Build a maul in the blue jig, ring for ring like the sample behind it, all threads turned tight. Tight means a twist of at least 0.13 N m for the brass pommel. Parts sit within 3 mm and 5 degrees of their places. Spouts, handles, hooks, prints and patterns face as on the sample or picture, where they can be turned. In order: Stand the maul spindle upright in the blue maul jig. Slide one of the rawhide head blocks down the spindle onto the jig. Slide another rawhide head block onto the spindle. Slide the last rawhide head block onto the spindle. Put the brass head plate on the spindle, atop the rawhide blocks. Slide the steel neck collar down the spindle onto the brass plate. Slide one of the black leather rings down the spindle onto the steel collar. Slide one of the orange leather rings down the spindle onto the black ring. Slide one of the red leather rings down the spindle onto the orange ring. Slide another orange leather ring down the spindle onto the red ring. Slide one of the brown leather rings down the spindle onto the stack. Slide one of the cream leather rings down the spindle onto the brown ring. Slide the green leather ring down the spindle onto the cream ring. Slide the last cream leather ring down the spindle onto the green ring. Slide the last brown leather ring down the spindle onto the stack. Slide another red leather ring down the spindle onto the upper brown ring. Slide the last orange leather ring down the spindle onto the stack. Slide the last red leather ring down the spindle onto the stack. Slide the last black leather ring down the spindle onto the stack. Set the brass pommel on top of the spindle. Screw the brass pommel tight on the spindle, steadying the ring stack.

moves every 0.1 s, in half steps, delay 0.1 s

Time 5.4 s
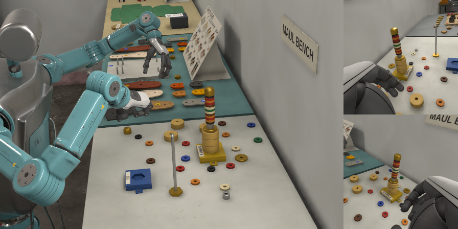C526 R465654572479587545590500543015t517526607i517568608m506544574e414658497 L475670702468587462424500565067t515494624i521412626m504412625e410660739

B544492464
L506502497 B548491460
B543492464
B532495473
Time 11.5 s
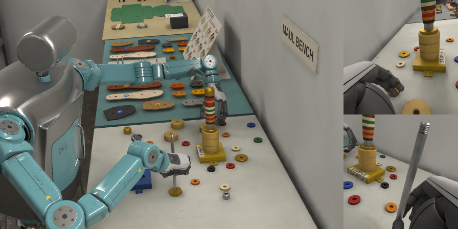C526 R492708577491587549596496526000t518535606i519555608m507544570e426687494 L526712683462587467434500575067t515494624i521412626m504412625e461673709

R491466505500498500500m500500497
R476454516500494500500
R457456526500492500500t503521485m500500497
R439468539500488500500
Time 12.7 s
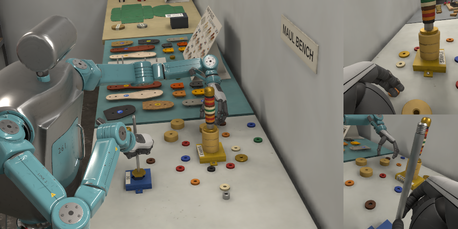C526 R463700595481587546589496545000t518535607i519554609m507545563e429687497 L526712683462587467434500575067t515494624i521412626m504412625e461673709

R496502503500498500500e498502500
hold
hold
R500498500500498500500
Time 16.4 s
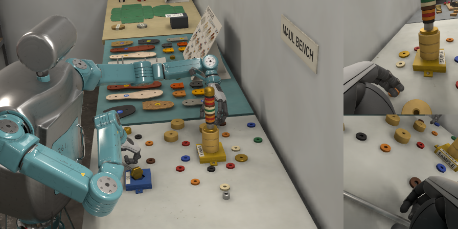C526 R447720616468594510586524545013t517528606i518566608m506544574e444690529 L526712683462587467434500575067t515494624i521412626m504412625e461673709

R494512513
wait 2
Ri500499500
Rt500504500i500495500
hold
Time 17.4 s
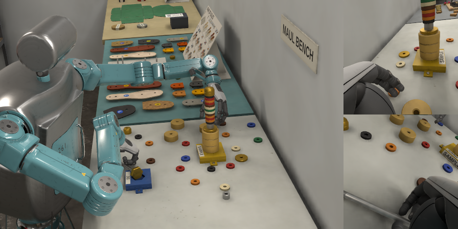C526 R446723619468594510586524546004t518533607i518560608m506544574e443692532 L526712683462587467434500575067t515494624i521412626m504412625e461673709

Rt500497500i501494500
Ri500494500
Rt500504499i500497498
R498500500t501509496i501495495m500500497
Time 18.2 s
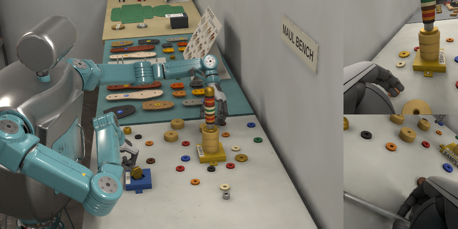C526 R446724619468594510586524545000t518535605i519553607m506544571e443692531 L526712683462587467434500575067t515494624i521412626m504412625e461673709

Rm500500497
Rm500500497
hold
Rt502512494m500500497
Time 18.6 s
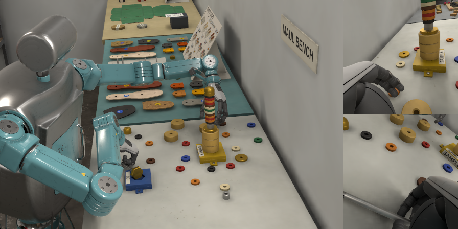C526 R446723619468594510586524545000t517535606i519553607m506544567e443692531 L526712683462587467434500575067t515494624i521412626m504412625e461673709

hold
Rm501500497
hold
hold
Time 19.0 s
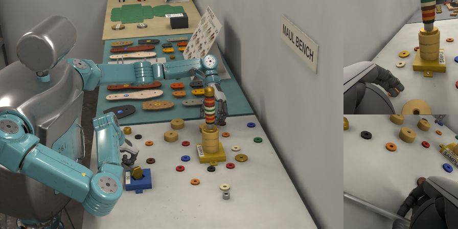C526 R446723619468594510586524545000t518535606i519553608m506544564e443692531 L526712683462587467434500575067t515494624i521412626m504412625e461673709

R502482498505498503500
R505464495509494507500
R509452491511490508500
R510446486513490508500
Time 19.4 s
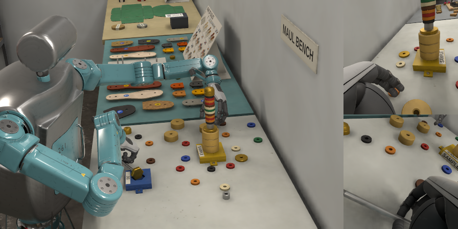C526 R446720618466593512584525548000t518535606i519553608m507544563e443691530 L526712683462586467434500575067t515494624i521412626m504412625e461673709

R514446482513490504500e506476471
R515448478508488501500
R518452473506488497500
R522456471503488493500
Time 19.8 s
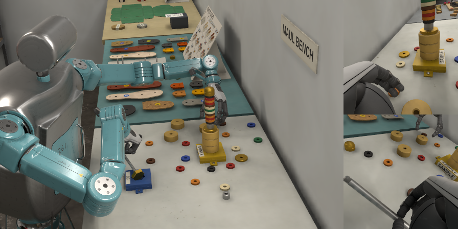C526 R449709615461591517579523556000t518535606i519553608m507544563e444686524 L526712683462586467434500575067t515494624i521412626m504412625e461673709

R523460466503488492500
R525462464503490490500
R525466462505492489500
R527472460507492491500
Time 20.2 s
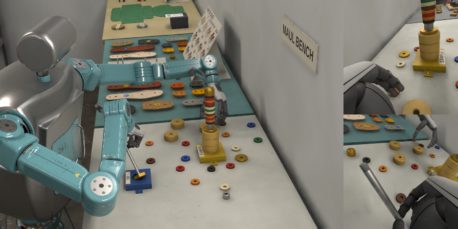C526 R453700608465592517575517564000t517535606i519553609m507544563e444682517 L526712683462586467434500575067t515494624i521412626m504412625e461673709

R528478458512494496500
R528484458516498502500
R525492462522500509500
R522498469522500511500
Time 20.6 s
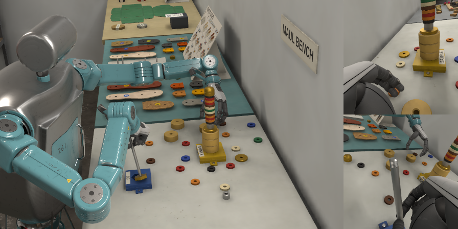C526 R458695601468592522573509568000t517535606i519553609m507544563e440682508 L526712683462586467434500575067t515494624i521412626m504412625e461673709

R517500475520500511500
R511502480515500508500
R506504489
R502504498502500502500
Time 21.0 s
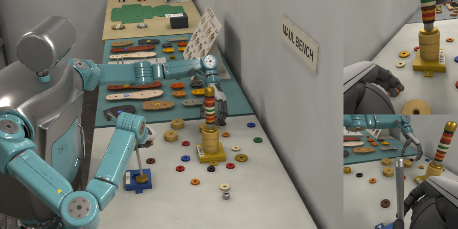C526 R463694594461585537573503569000t517535606i519553609m507544563e434686502 L526712683462586467434500575067t515494624i521412626m504412625e461673709

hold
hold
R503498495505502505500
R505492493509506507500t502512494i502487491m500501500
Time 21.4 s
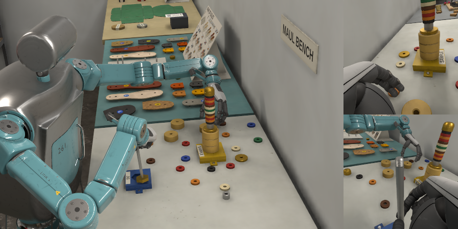C526 R463694594461584538573503569000t517535606i519553609m507544563e433687502 L526712683462587467434500575067t515494624i521412626m504412625e461673709

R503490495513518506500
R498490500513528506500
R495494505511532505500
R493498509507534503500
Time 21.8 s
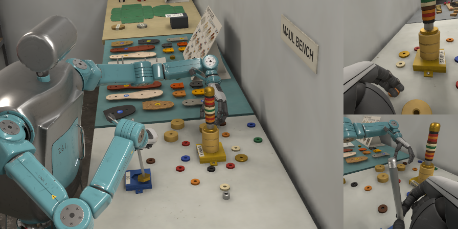C526 R464692593462578549580501560000t517535606i520553609m507545563e429689499 L526712683462586467434500575067t515494624i521412626m504412625e461673709

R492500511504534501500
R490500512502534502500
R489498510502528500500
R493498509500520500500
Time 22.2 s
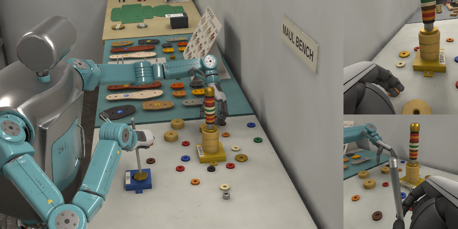C526 R463692595473576560591501541000t517535606i520553609m507545563e426692499 L526712683462586467434500575067t515494624i521412626m504412625e461673709

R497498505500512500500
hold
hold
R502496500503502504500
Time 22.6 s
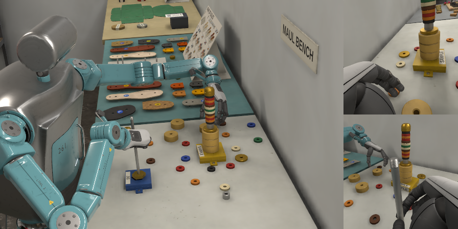C526 R462692597481575563596501528000t517535606i520553609m507545563e426694500 L526712683462586467434500575067t515494624i521412626m504412625e461673709

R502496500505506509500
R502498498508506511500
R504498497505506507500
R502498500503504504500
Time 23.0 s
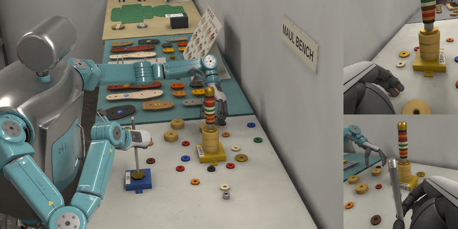C526 R462692597480573566597504525000t517535606i520553609m507545563e425695500 L526712683462587467434500575067t515494624i521412626m504412625e461673709

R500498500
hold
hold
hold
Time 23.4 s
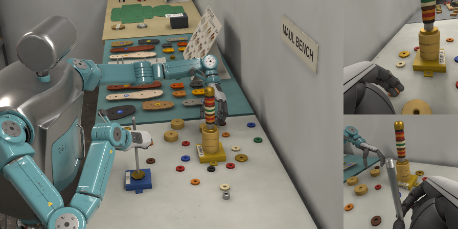C526 R462692597479571568597506523000t517535606i520553609m507545563e425695500 L526712683462587467434500575067t515494624i521412626m504412625e461673709

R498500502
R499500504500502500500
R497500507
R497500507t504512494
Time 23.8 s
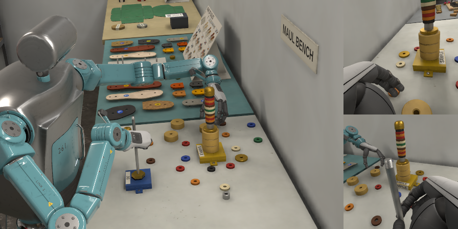C526 R462692597480571568597506523000t517535606i520553609m507545563e425695500 L526712683462587467434500575067t515494624i521412626m504412625e461673709

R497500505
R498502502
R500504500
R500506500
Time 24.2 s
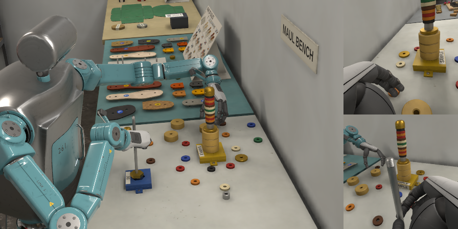C526 R462693599480571568597506523000t518535606i520553609m507545563e425696501 L526712683462587467434500575067t515494624i521412626m504412625e461673709

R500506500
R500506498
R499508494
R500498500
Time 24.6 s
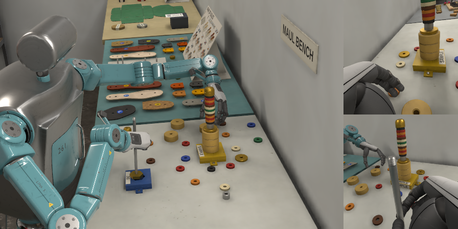C526 R462694599480571568597506523000t518535605i520553608m507545563e424697501 L526712683462587467434500575067t515494624i521412626m504412625e461673709

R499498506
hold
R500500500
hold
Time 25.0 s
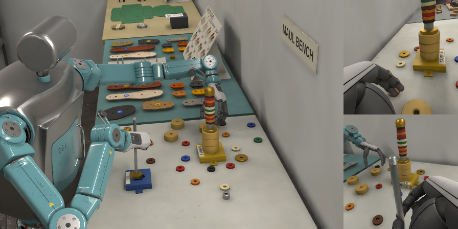C526 R462694599480571568597506523000t518535605i520553608m507545563e425697501 L526712683462586467434500575067t515494624i521412626m504412625e461673709

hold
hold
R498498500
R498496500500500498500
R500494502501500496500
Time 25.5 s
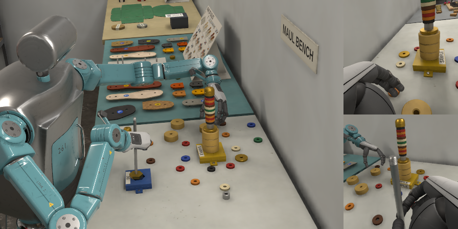C526 R462694599480571568597506523000t518535605i520553608m507545563e425697501 L526712683462587467434500575067t515494624i521412626m504412625e461673709

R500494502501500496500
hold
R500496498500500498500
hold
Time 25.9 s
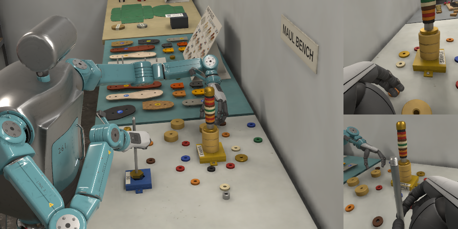C526 R462693599481571568597504523000t518535605i520553608m507545563e425697501 L526712683462587467434500575067t515494624i521412626m504412625e461673709

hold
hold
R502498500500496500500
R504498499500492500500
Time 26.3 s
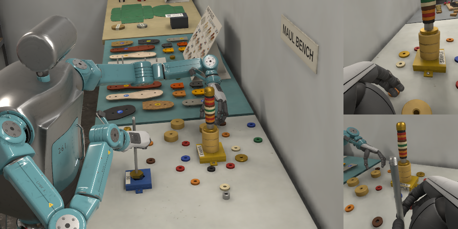C526 R462693599482571568597503523000t518535606i520553608m507545563e424697501 L526712683462587467434500575067t515494624i521412626m504412625e461673709

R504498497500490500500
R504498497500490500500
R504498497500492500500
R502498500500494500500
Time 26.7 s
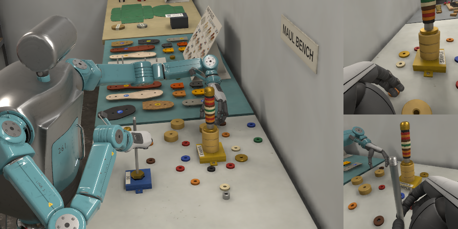C526 R462693599478571567596503528000t518535606i520553608m507545563e425696500 L526712683462587467434500575067t515494624i521412626m504412625e461673709

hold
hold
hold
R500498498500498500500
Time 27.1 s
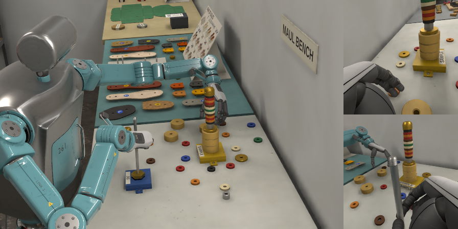C526 R462693599476571566595503532000t518535606i520553608m507545563e425695500 L526712683462587467434500575067t515494624i521412626m504412625e461673709

R500500498500496500500
R500502498
R500504500500498500500
R500506500
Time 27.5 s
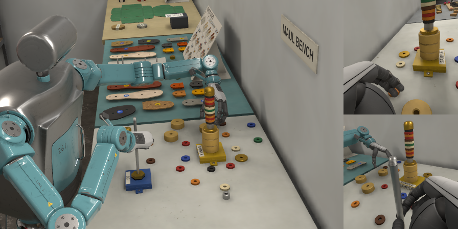C526 R462693598474571566594503533000t518535606i520553608m507545563e425695500 L526712683462587467434500575067t515494624i521412626m504412625e461673709

R498506498
R497504496
R497502496t502512495i502487490
R497504496
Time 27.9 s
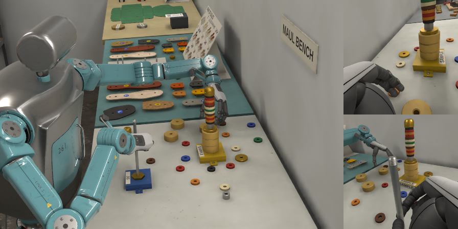C526 R462695598474571566594503534000t518535606i520553608m507545563e424696500 L526712683462586467434500575067t515494624i521412626m504412625e461673709

R497504496
R497504496
R498506498
hold
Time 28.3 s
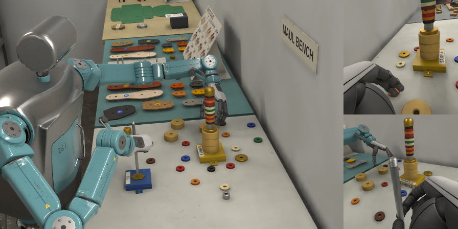C526 R462696597474570566594503534000t518535606i520553608m507545563e422697499 L526712683462587467434500575067t515494624i521412626m504412625e461673709

R500498500t503512495i502488492
hold
hold
hold
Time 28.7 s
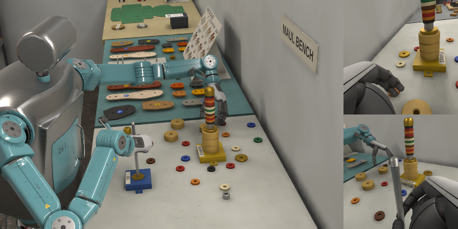C526 R461696597474571566594503534000t518535606i519553608m507545563e422697499 L526712683462586467434500575067t515494624i521412626m504412625e461673709

hold
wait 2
Re506482487
Re512456472
Re515438465
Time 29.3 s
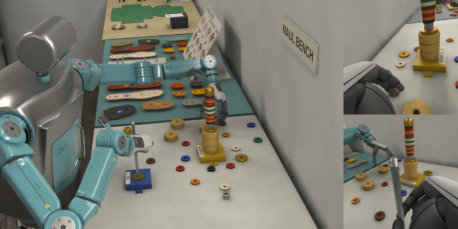C526 R461696597474570566594503534000t518535606i519553608m507545563e423695498 L526712683462587467434500575067t515494624i521412626m504412625e461673709

Re515434465
Re516434471
Re515434476
Re513432480
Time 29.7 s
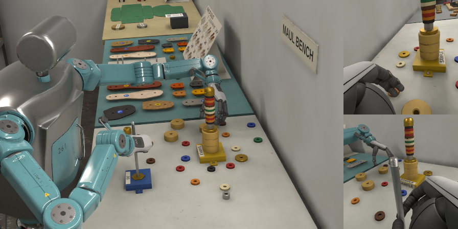C526 R461696597474571566594503534000t518535606i519553608m507545563e426682491 L526712683462587467434500575067t515494624i521412626m504412625e461673709

Re512434486
Re509450491
hold
hold
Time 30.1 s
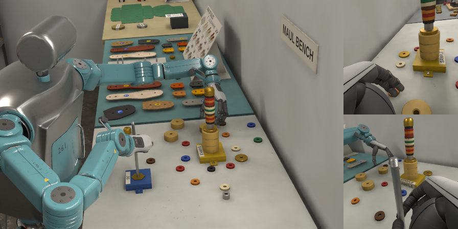C526 R461696597474571566594503534000t518535606i519553608m507545563e428669488 L526712683462587467434500575067t515494624i521412626m504412625e461673709

hold
R500502500t502508497i502491495 L493516495t500495500i500503500m500504500
R500504500t500502499i500498499 L489532492t500494500i500504500m500505500
Rt500499500i500501500 L486538490t500494500i500504500m500505500
